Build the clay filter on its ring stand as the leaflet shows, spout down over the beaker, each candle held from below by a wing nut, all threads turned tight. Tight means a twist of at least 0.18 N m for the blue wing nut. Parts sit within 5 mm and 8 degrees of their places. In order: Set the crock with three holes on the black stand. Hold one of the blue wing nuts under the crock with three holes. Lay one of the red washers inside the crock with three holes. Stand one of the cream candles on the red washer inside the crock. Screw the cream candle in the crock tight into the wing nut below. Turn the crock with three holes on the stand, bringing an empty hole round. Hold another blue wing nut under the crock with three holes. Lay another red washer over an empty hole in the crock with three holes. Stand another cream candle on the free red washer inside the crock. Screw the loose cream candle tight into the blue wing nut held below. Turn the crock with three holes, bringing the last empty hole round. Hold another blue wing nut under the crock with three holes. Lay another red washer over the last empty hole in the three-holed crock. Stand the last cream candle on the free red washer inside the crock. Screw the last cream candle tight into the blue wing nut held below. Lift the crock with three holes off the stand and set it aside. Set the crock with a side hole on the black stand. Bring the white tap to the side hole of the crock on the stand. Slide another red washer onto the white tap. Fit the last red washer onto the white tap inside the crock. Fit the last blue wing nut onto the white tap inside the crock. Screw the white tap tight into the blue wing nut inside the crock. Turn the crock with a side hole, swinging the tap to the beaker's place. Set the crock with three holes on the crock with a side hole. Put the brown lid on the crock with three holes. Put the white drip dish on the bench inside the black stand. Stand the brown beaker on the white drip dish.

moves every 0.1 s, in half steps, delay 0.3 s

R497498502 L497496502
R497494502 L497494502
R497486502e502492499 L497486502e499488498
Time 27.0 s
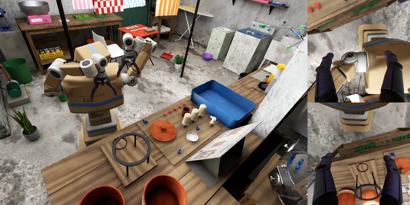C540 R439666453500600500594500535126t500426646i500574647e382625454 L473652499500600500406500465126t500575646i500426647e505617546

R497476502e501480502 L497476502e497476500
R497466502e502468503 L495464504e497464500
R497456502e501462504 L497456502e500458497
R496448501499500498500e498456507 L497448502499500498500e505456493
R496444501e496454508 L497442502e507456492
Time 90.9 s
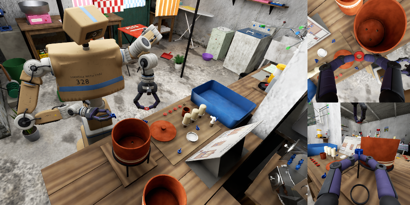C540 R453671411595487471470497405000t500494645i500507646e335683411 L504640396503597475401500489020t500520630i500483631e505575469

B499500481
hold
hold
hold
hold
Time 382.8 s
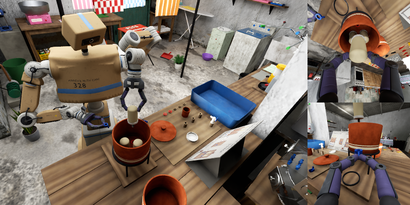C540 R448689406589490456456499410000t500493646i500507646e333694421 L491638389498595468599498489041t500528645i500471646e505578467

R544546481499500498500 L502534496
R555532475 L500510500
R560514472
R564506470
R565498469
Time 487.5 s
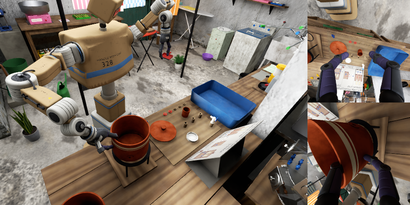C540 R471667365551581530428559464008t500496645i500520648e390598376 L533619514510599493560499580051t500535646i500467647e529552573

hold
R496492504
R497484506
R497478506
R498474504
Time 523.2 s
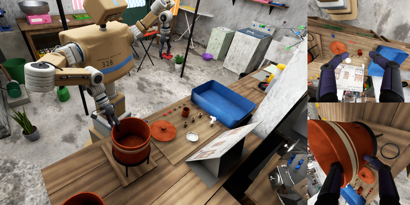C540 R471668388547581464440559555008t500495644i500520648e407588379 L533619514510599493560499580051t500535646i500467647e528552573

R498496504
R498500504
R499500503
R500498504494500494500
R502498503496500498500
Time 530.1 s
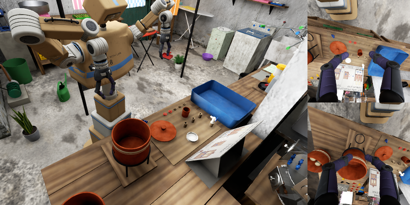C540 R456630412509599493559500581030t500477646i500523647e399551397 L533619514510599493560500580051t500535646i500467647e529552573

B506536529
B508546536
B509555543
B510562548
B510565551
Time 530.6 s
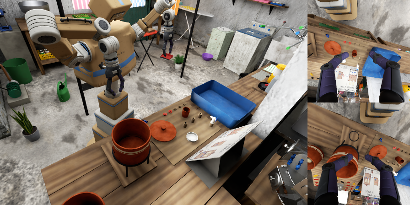C540 R474630424510599493552500585030t500477646i500523647e419551406 L542619532511599494553499585051t500535646i500467647e534552591

B509565551
B509563550
B509556545
B508550539
B506539531
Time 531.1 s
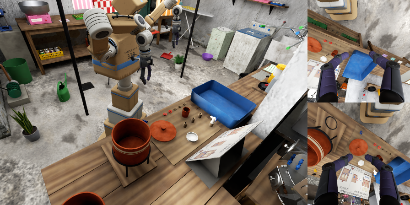C540 R514630461511599495535501594030t500477646i500523647e459551429 L560620580512599496536500593051t500535646i500467647e539552631

B505528522
B503514511
B503506505
B508506508
B516512515
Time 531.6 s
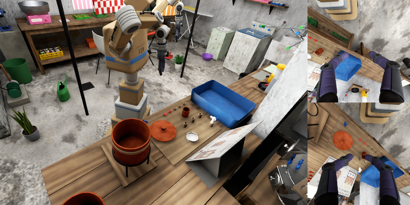C540 R528630479511599496527501596030t500477646i500523647e479552444 L564620602512599497528500596051t500535646i500467647e540551654

B524518523
B530523530
B536528536
B540532540
B542535543
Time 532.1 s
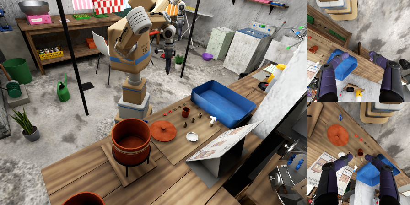C540 R545630487512599497521500598030t500477646i500523647e499551451 L573619611512599498521500598051t500535646i500467647e545552664

B544537545
B544536544
B543535543
B540532540
B535528535
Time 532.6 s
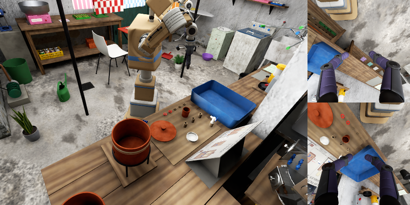C540 R581630512512599499505500600030t500477646i500523647e541551468 L589619639513599500506500600051t500535646i500467647e553552686

B530524530
R494498497 B524519524
B516512516
B508506508
hold
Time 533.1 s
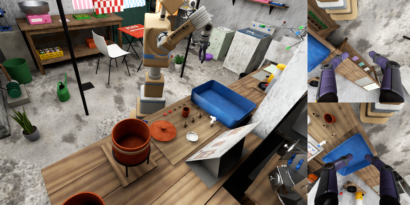C540 R607630536512599500493501600030t500477646i500523647e571551486 L599620663512599501494500600051t500535646i500467647e557552704

hold
hold
hold
R509516475504482501500t500498500i500502500
R514536444508462501500
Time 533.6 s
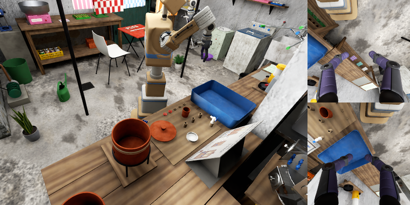C540 R608630537512599501492500600030t500477646i500523647e575551489 L599619664513599501493500600051t500535646i500467647e558552706

R518548422512446500500
R520554414513438498500
R522554415509436494500
R521554418508436489500e472564444
R521552420504438487500
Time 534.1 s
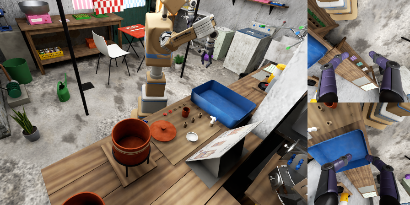C540 R613641521509599514453492588034t500475646i500525647e572565473 L600619664513599501493500600051t500535646i500467647e558552706

R521552420503436484500
R521552420499436484500e487560471
R521552420495438483500
R523552421491438484500
R523552421489436484500e505530495
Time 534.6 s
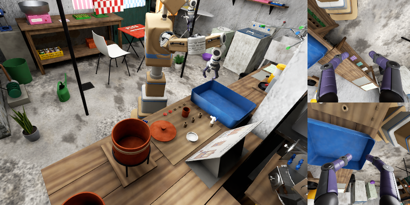C540 R619655502509597523415496552034t500475646i500525647e565582460 L600619664513599501493500600051t500535646i500467647e558552706

R523552421484436485500e516528501
R525550421482438487500e522524504
R525552419479438490500e534516512
R525554417477436494500e543518518
R527556422476438498500e558518529
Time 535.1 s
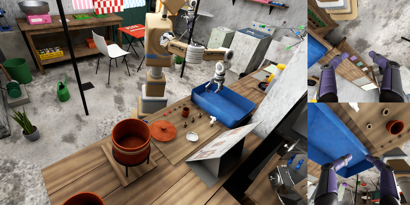C540 R625669481508598519400509498034t500475646i500525647e567590459 L600619664513599501493500600051t500535646i500467647e558552706

R526560425477442502500e563526534
R521558443479450504500e557530533
R513554462483460505500e549530531
R509532483489476502500e531524520
R505508497e514512513
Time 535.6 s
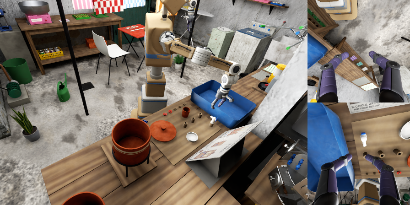C540 R630686460501600504415503447034t500475646i500525647e580596465 L600619664513599501493499600051t500535646i500467647e558552706

Re504502501
hold
hold
hold
hold
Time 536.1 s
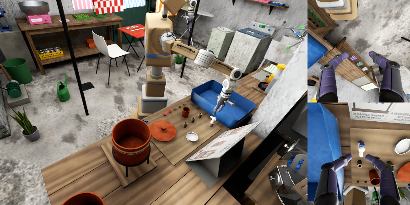C540 R632690457500600500421500438034t500475646i500525647e583598468 L600619664513599501493499600051t500535646i500467647e558552706

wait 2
R492520497
R490542490
R490550490500498500500
R493546495
R494534499
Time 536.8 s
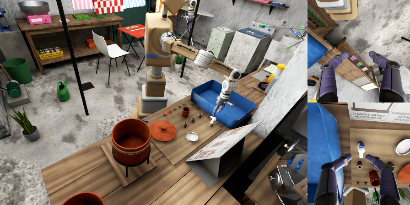C540 R631696456500600500421500438034t500475646i500525647e583601468 L600619664512599501493499600051t500535646i500467647e558552706

R496522501
R498510502
hold
hold
Rt500505500i500494500
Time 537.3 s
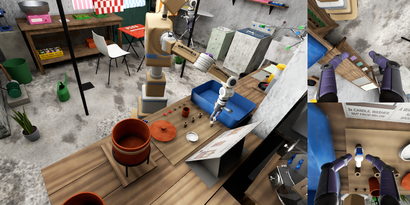C540 R630704455500600500422500438034t500475646i500525647e585606469 L600619664512599501493499600051t500535646i500467647e558552706

hold
Rt500505500
Rt500505500i500494500
Rt500505500i500494500
Rt500505500i500494500
Rt500504498i500492497
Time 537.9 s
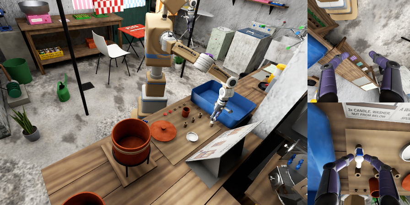C540 R631704455500600500422500438022t500481646i500519647e585606469 L600619664512599501493499600051t500535646i500467647e558552706

Rt500515493i500477489
Rt500524487i500464478
Rt500527485i500461475
Rt500527486i500462476
hold
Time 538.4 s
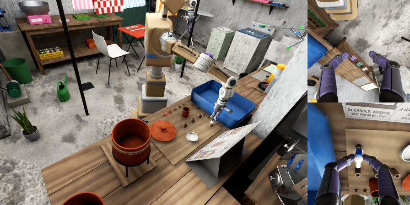C540 R630704455500600500422500438015t500484645i500515646e585606469 L600619664512599501493499600051t500535646i500467647e558552706

hold
hold
hold
R499494504
R499494506
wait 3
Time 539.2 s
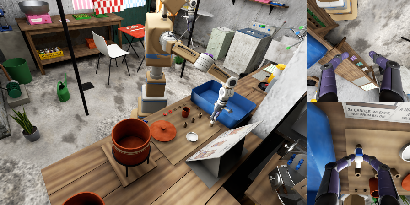C540 R631704455500600500422500438014t500485645i500515646e585606469 L600619664512599501493499600051t500535646i500467647e558552706

R498486502
R498476502
R497466504
R497460504
R498454502
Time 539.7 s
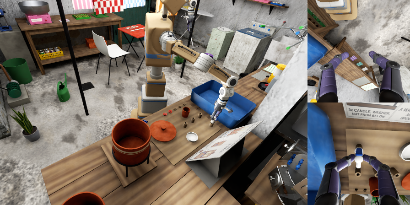C540 R631702455500600500422500438014t500485645i500515646e584605469 L600619664512599501493499600051t500535646i500467647e558552706

R497448504502502500500
R494432511507512497500
R489418524511528496500
R480410555521550496500
R472408586529568499500
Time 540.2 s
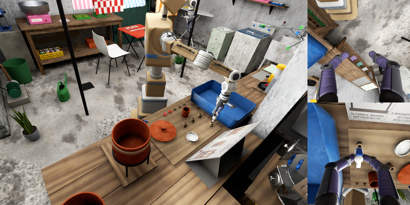C540 R630687457502600503418503443014t500485645i500515646e581598466 L600619664512599501493499600051t500535646i500467647e558552706

R469414604531578506500e453480477
R467418616530584512500e462476485
R466422620527586519500e477474494
R466422620520586524500e491466502
R466424618511586526500e508454514
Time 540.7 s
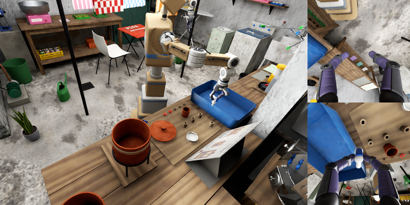C540 R625667478508597521400509497014t500485645i500515646e567593459 L600619664512599501493499600051t500535646i500467647e558552706

R466424620505586527500e520436526
R467422624498588524500e531422540
R465422622490588519500e538408558
R465422622486588512500e536390580
R466424620484586507500e532384601
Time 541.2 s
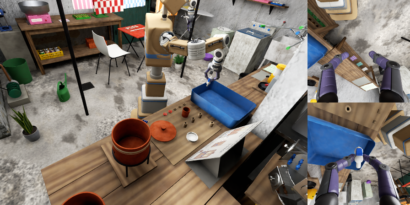C540 R617648508507597522428490568014t500485645i500515646e568579463 L600619664512599502493499600051t500535646i500467647e558552706

R469436604486572501500e526404602
R475452581490554498500e519434587
R483472546496530499500
hold
R496498499502502500500
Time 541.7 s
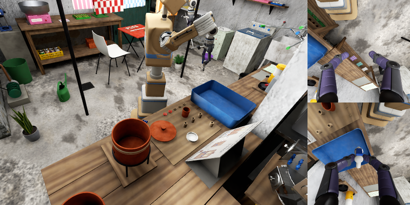C540 R610631535513599502487500599014t500485645i500515646e575554486 L600619664512599501493500600051t500535646i500467647e558552706

hold
hold
hold
hold
hold
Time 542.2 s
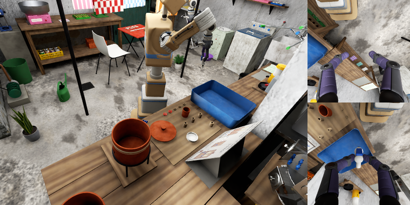C540 R609630537513599501492500600014t500485645i500515646e575553488 L600619664512599501493500600051t500535646i500467647e558552706

R496500499
hold
hold
hold
B498499498
B490495492
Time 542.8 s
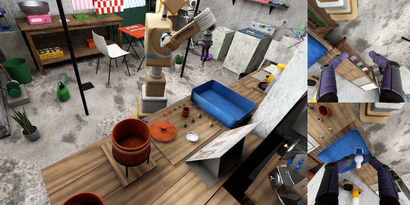C540 R609630537513599501492500600014t500485645i500515646e575553487 L600619664512599501493500600051t500535646i500467647e558552706

B479489484
R491496494500500500500 B468483475
B458479467
B450476461
B445473457
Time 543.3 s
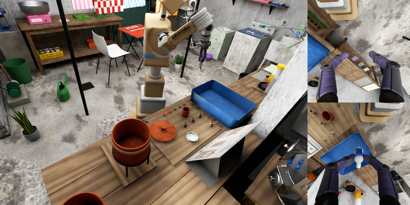C540 R600630529512599500496500600014t500485645i500515646e563553480 L596620657512599500497500600051t500535646i500467647e555552700

B442471455
B440471454
L498498500 B442472455
B446473458
B454477464
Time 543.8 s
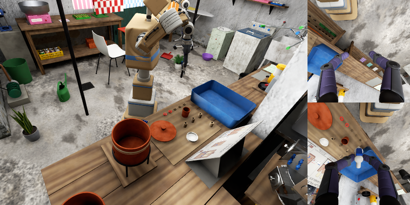C540 R560630503512599499512500599014t500485645i500515646e517553462 L576619630512599499512499599051t500535646i500467647e543552679

B462481470
B473486478
B484491487
B493495494
B496493494
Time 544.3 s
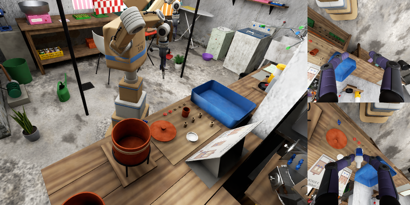C540 R526630487512599497524500597014t500485645i500515646e480553452 L557619610512599497525499597051t500535646i500467647e532552664

B493485488
B489475481
B485467474
B481461469
B478456464
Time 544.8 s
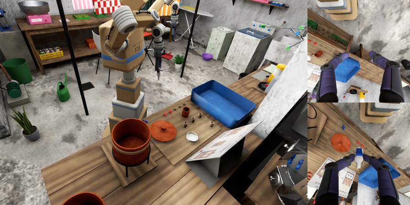C540 R519630481512599496528500596014t500485645i500515646e469553445 L555620603512599496528500596051t500535646i500467647e530552656

B475451460
B474449459
B474448458
B475449459
B476452461
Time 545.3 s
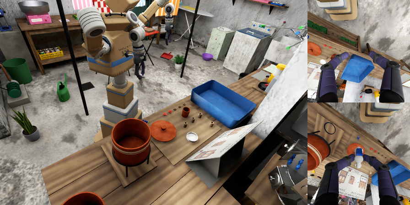C540 R488630454511599495540500592014t500485645i500515646e435553427 L540619571511599495541500591051t500535646i500467647e523552628

B479457466
B483464471
B486471477
B490480484
B495488491
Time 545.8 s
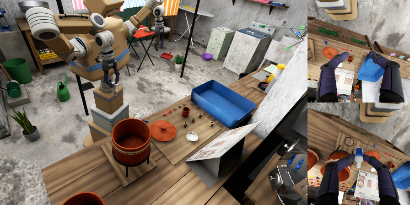C540 R455630432511599494552499586014t500485645i500515646e399553413 L521619541511599494553499585051t500535646i500467647e513552600

B499493495
B502489492
B505478485
B508466476
B511456469
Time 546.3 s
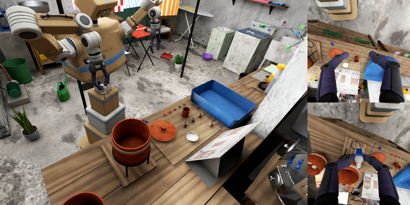C540 R446630427510599493555500583014t500485645i500515646e389553409 L517620533510599493556500583051t500535646i500467647e510552591

B512447463
B513440459
B513436455
B513435454
B513435455
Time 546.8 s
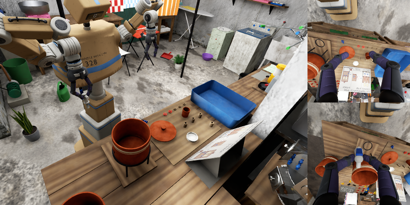C540 R424630400510599492565500576014t500485645i500515646e365553389 L507619497510599492565500576051t500535646i500467647e507552556

B513438457
B512445461
B510454468
B508464475
B506475483
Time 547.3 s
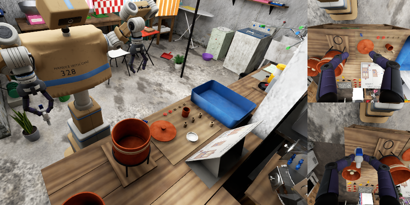C540 R388630368508599491576499564014t500485645i500515646e332553369 L486619450509599491577499564051t500535646i500467647e498552512

B503488491
hold
hold
hold
hold
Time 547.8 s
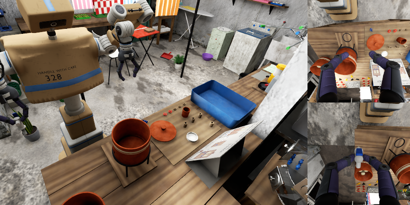C540 R379630362508599490579500561014t500485645i500515646e320553364 L481619439508599490580500560051t500535646i500467647e493552497

L496498499
R499504501e507518487 L499504501e501508499
R500516503e511546474 L500518503e501520499
R500532503e513570468 L500534503e500536497
R499546501e513576471 L499546501e503546497
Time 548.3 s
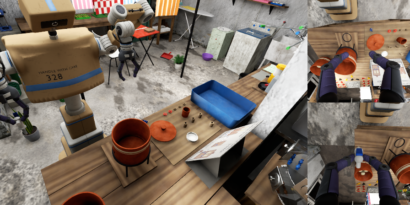C540 R379631362508599490579500561014t500485645i500515646e320554363 L481620439508599490580500560051t500535646i500467647e493552497

R499556501e511568480 L497554503e507552496
R497550503e507552493 L497548503e504548496
R499544504e504546498 L497544503e503546497
R499540504e504544498 L497540503e500544497
R500540503e503544497 L499540501e501544496
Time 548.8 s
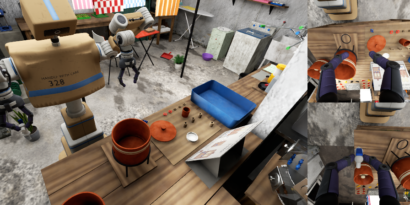C540 R379643362508599490579500561014t500485645i500515646e322571357 L481632439508599490580499560051t500535646i500467647e494563497

R499538501e501542499 L499540501e501544496
R499536501e501542501 L499536501e500542497
R499524501e500534503 L497524503e494534500
hold
hold
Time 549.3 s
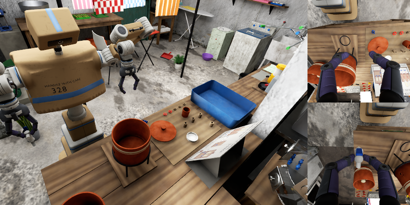C540 R379655362508599490579500561014t500485645i500515646e322582357 L481644439508599490580500560051t500535646i500467647e494575497

hold
hold
hold
L517528508502496507500t500492500i500508500e513514510
L534558516502490516500t500488500i500512500e526528522
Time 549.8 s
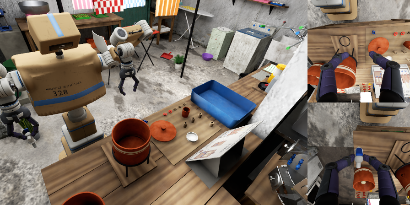C540 R379655362508599490579500561014t500485645i500515646e322584357 L481644439508599490580500560051t500535646i500467647e494577497

L547578520503484523500t500488500i500513500e536542523
L550584520503482523500t500488500i500513500e542552517
L552588521506478522500t500492498i500511497
R497498503 L552590521508474521500t500496500i500505500
L552588521509472517500t500492497i500512496
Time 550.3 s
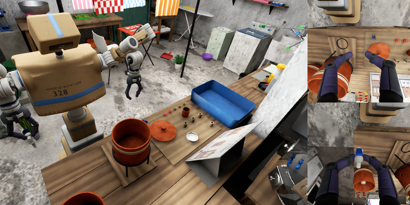C540 R380655362508599490579500561014t500485645i500515646e322584357 L489659443495600493573508568025t500521646i500479647e501585501

L552588521509472514500t500484494i500522491
L550590523512472511500t500497499i500505498
L549590521514472508500t500506503i500491504
L549590518516474504500i500489504
L546588516517476502500i500492503
